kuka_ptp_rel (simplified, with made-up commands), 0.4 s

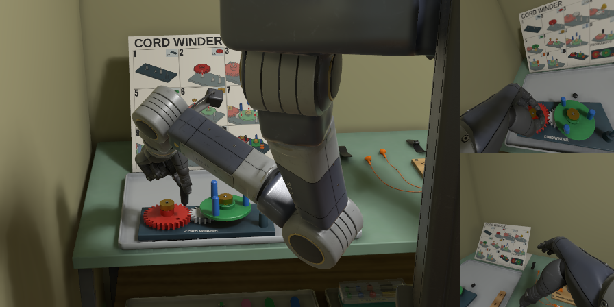R joints -4 33 -1 100 37 -73 12, 567 -12 1089, 16 68 -72, 92 15 35, 96, tips 15 -12 123, 21 106 124, 4 106 125, -13 107 122, -28 104 102. L joints -11 26 71 105 7 -85 -18, 438 426 899, 22 -27 -94, -79 -61 -1, 4, tips 15 -34 124, 16 -61 125, 7 -45 62, -10 -43 56, -22 -42 51. Torso joints 612. Base. Camera -781 150 1499, 91 14 -40, 15 -99 -1

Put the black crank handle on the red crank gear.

L: PTP_REL {A1 1.27, A2 -1.56, A3 1.07, A4 -2.59, A5 2.35, A6 2.29, A7 -2.16}
L: GRIP(0.0)
